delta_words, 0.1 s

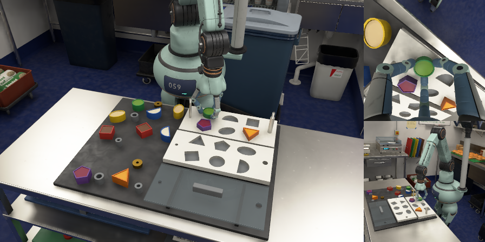R 98 659 913, 0 100 1, 99 0 -17, 39, tips 0 -29 146, 24 13 146, -23 13 146. Base. Camera 711, 0 61 79, 100 0 0

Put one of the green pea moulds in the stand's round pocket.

R cw 1 close 15t500503499i497498499m503498499
